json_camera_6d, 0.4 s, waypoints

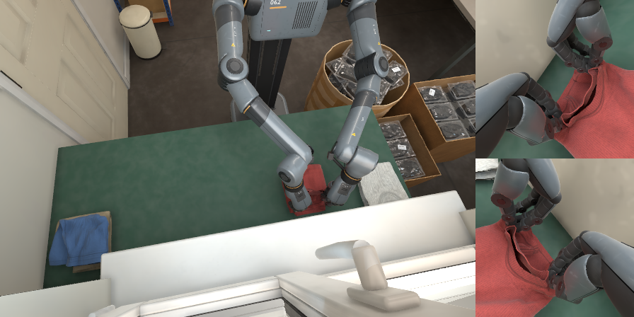R 222 150 924, -5 19 98, 51 85 -14, 0, tips 17 48 120, 24 54 124, 6 58 124, -13 52 121. L 336 135 929, -3 19 98, 32 -93 20, 0, tips 16 -44 121, 24 -55 124, 6 -56 125, -13 -49 121. Base. Camera 974, 1 -38 -93
{"right": {"position": [0.222, 0.150, 0.924], "rotation": [0.858, -0.496, 0.135, 0.512, 0.848, -0.136], "gripper": 0.000, "thumb": [0.017, 0.048, 0.120], "index": [0.024, 0.054, 0.124], "middle": [0.006, 0.058, 0.124], "ring": [-0.013, 0.052, 0.121]}, "left": {"position": [0.336, 0.135, 0.929], "rotation": [-0.947, -0.321, 0.030, 0.320, -0.927, 0.195], "gripper": 0.000, "thumb": [0.016, -0.044, 0.121], "index": [0.024, -0.055, 0.124], "middle": [0.006, -0.056, 0.125], "ring": [-0.013, -0.049, 0.121]}, "base": [0.000, 0.000, 0.000]}

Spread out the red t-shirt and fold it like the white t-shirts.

{"right": {"position": [0.223, 0.164, 0.929], "rotation": [0.858, -0.495, 0.138, 0.512, 0.847, -0.143], "gripper": 0.000, "thumb": [0.021, 0.071, 0.106], "index": [0.023, 0.038, 0.116], "middle": [0.006, 0.047, 0.119], "ring": [-0.013, 0.053, 0.121]}, "left": {"position": [0.336, 0.149, 0.936], "rotation": [-0.947, -0.320, 0.032, 0.320, -0.927, 0.198], "gripper": 0.000, "thumb": [0.021, -0.073, 0.105], "index": [0.022, -0.034, 0.114], "middle": [0.006, -0.044, 0.119], "ring": [-0.013, -0.049, 0.121]}, "base": [0.000, 0.000, 0.000]}
